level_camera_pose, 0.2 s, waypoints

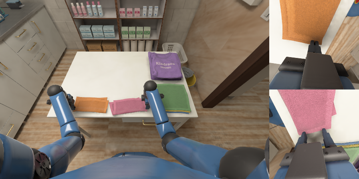R 92 764 401, 0 100 0, -7 0 100, 56. L -457 764 368, 0 100 1, 6 1 -100, 4. Base. Head 0 55. Camera 1582, 0 82 57, 100 0 0
R523691350500600500493500600056 L386691342500600501506501400004 B500500500 E500500

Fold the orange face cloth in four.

L385691342500600501506501400007
